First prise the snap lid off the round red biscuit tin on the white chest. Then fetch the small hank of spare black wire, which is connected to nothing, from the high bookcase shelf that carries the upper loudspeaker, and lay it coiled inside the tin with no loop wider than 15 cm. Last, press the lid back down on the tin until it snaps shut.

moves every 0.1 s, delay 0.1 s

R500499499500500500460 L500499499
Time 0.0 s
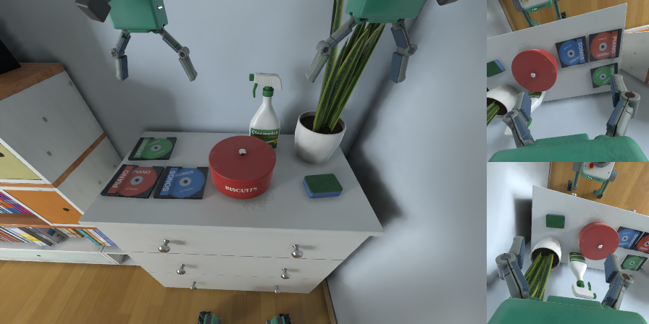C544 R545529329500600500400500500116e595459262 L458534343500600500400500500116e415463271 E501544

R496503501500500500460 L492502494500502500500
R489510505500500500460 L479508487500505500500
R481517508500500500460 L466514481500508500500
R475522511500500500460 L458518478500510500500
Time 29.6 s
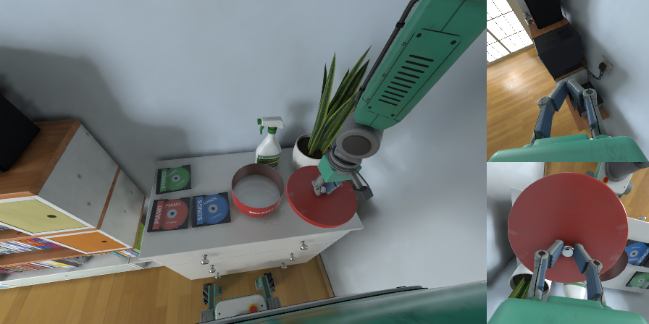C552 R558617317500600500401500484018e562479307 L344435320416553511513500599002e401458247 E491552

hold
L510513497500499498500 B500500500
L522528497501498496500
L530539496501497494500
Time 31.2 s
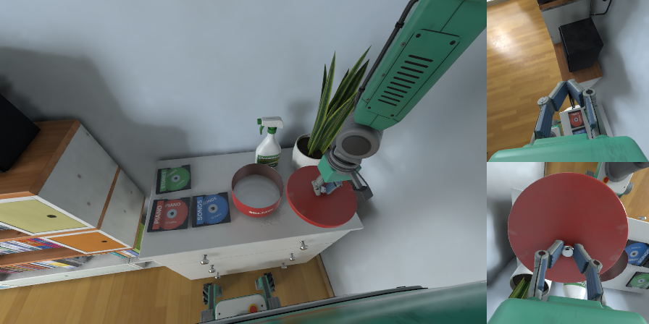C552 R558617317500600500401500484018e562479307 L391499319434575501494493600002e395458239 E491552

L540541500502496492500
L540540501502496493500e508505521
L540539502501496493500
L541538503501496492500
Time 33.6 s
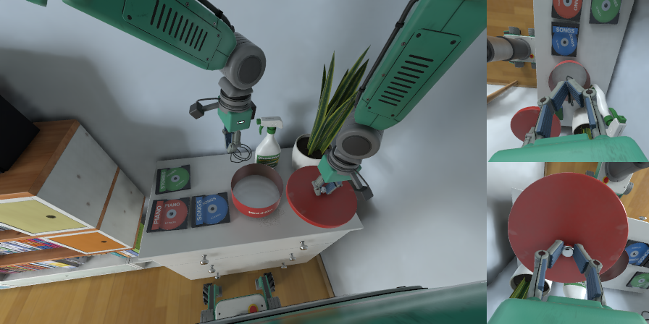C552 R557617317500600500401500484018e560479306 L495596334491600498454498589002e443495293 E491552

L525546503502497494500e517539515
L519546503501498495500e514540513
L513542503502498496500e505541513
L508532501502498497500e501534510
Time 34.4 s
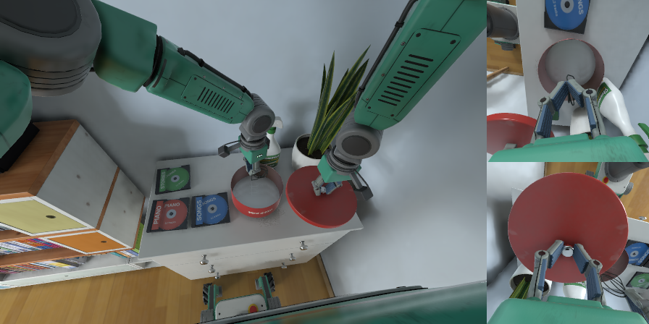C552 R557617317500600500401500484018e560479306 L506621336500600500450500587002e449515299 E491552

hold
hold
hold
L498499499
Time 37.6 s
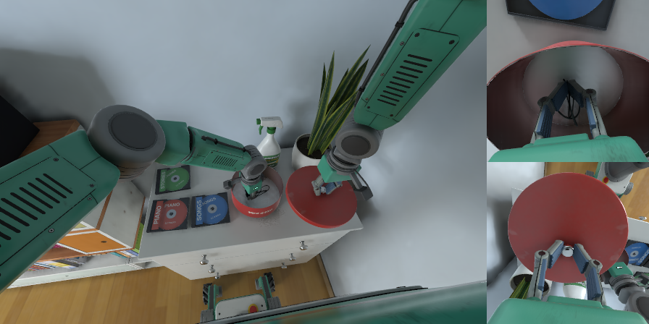C552 R557617317500600500401500484018e560479306 L506664336500600500450500587002e452556299 E491552

hold
hold
hold
hold
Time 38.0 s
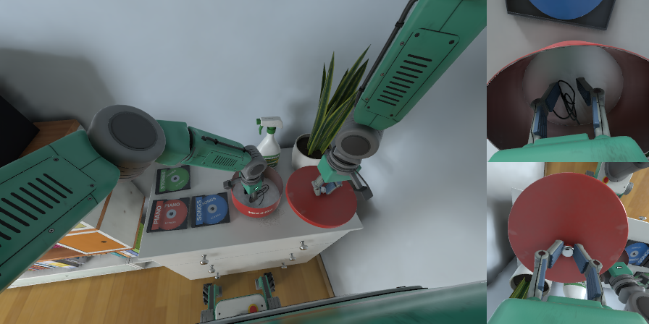C552 R557617317500600500401500484018e560479306 L506664336500600500450500587031e452555299 E491552

L499496499
L499487499
L499476499
L499469499
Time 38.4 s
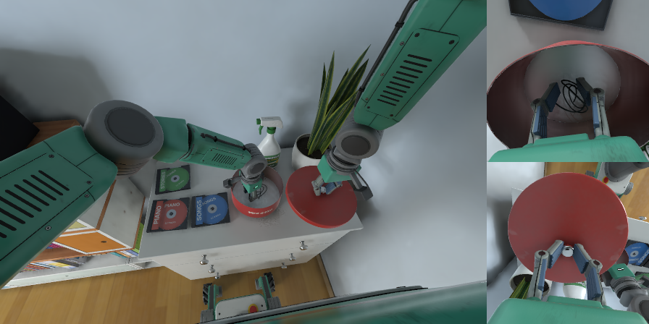C552 R557617317500600500401500484018e560479306 L506660337500600500450500587031e451551300 E491552

L499466498e492478505
L498459498
L497452498
L497449499
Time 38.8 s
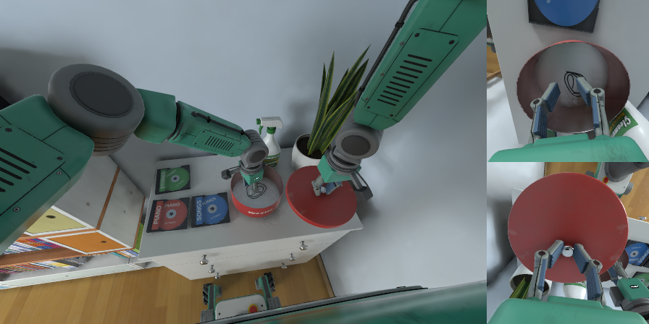C552 R557617317500600500401500484018e560479306 L505643336500600500450500586031e446537302 E491552

L497452498e489470501
L497462498
L497474499
L498487499
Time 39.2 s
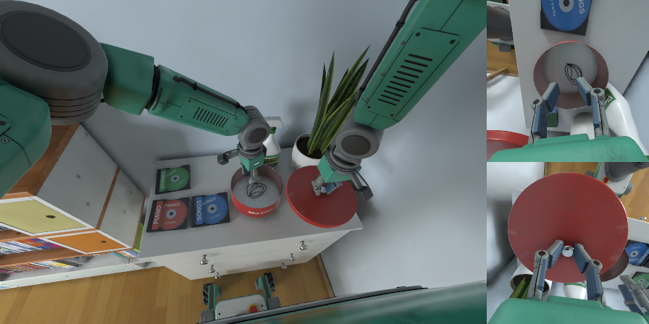C552 R557617317500600500401500484018e560479306 L505627336500600500450500587031e443525302 E491552

hold
L500499498
hold
hold
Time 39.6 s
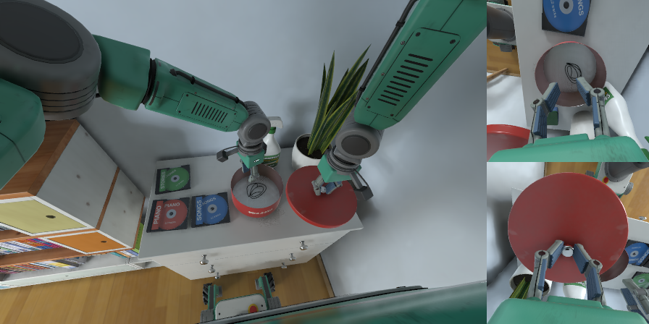C552 R557617317500600500401500484018e560479306 L505626336500600500450500587031e442525302 E491552

hold
R485501506 L490494496
R471505514 L481489494
R462507519 L471485493
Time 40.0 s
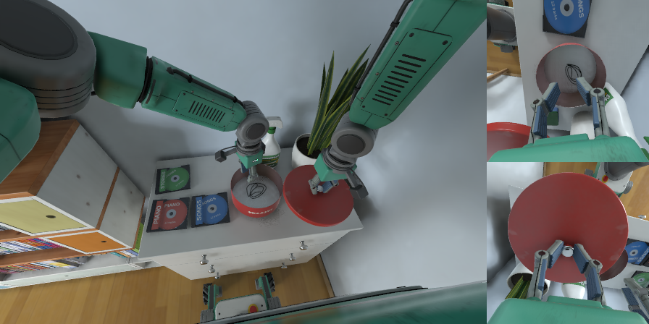C552 R551619320500600500401500484018e558480307 L501625335500600500450500587031e439522302 E491552

R459507520 L466485491500499500540e471483499
R459507521 L464486489500499500540e469485498
R460508521 L464489488500500500540e470487497
R461508520e494522513 L464492488500500500540e471489495
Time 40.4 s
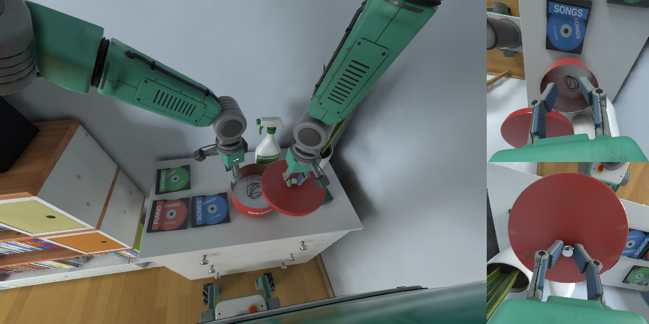C552 R535623329501600500401501484018e553487311 L487620331500600500449500586061e427514301 E491552

R461508520 L464494489500500500540
R466509518 L463497488499500500540
R471511515 L463498488499500500540
R478512511 L465498488500500501530e473494493
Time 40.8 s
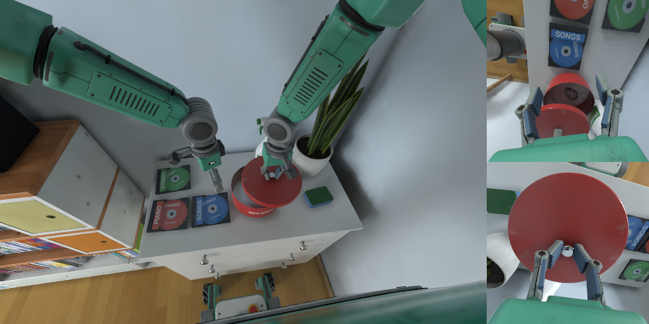C552 R521628337501600500401500484018e549496315 L473619326501600500449500586110e415508297 E491552

R483514507 L467498489
R487516505 L472499490
R490517504 L477499491
R492516504 L484498493
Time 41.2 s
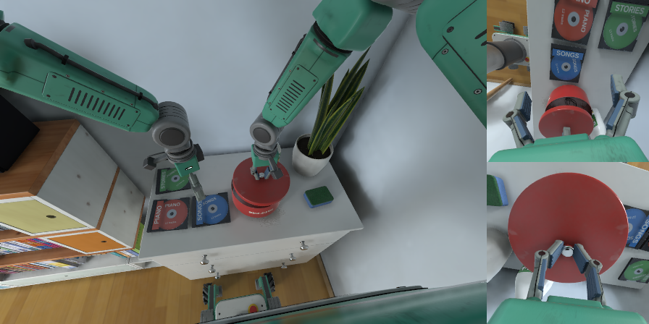C552 R515635340500600500401500484018e545504317 L461619323500600500449500586116e407505294 E491552

R494513503 L489498495
R497507501 L495499497
L499499499
R501499499
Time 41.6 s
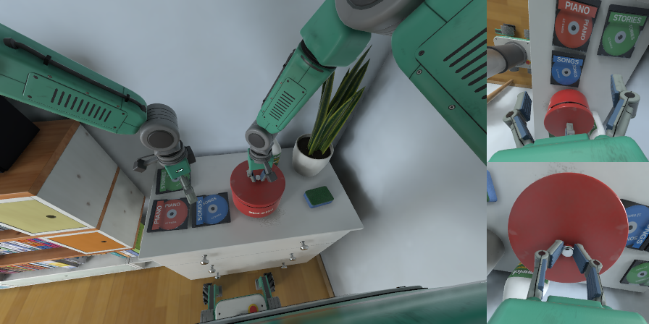C552 R513639341500600500401500484018e543508318 L458619322500600500449500586116e405504293 E491552

hold
hold
hold
L502498499
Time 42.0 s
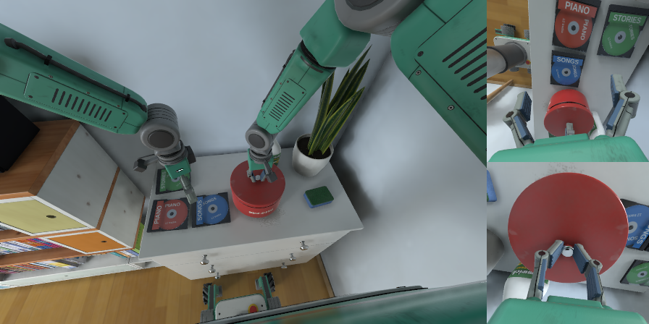C552 R513639341500600500401500484018e543508318 L458619322500600500449500586116e405504293 E491552

hold
L502499499
hold
hold
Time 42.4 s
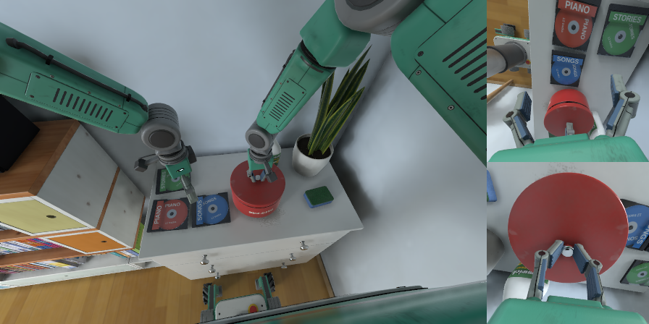C552 R513639341500600500401500484018e543508318 L458619322500600500449500586116e405504293 E491552

hold
R501502499
R502507499
R502509499
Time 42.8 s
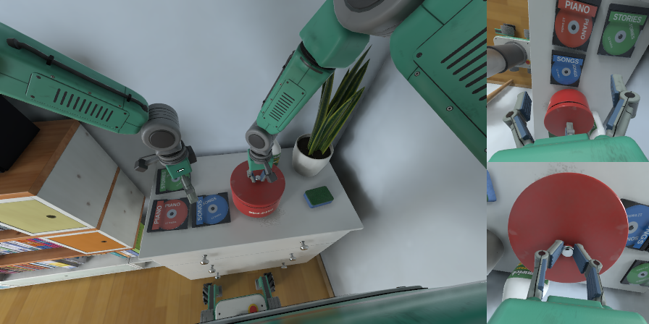C552 R513641341500600500401500484018e543510318 L458619322500600500449500586116e405504294 E491552

R501508499
R500507499
R500506499
R501505499
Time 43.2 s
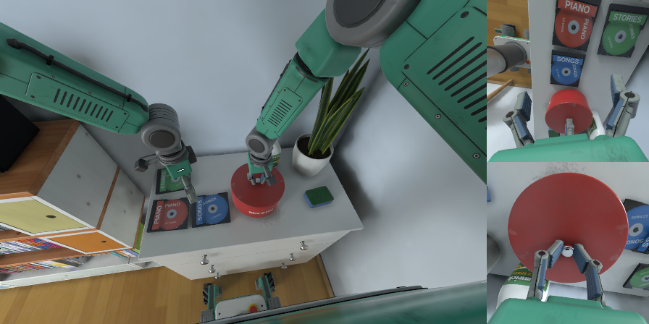C552 R513645341500600500401500484018e542513319 L458619322500600500449500586116e405504293 E491552

R501505499
R501506499
R500507499
R500507499
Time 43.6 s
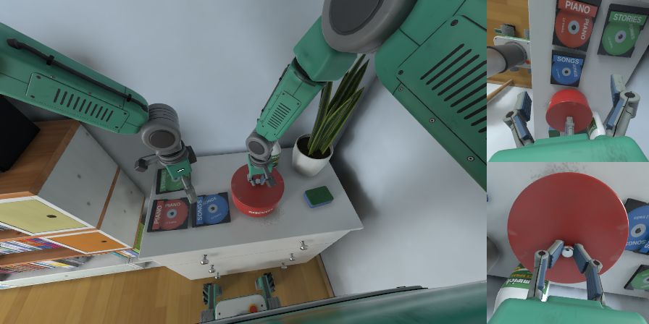C552 R513646341500600500401500484017e541515320 L458619322500600500449500586116e405504294 E491552

hold
hold
R501499500
hold
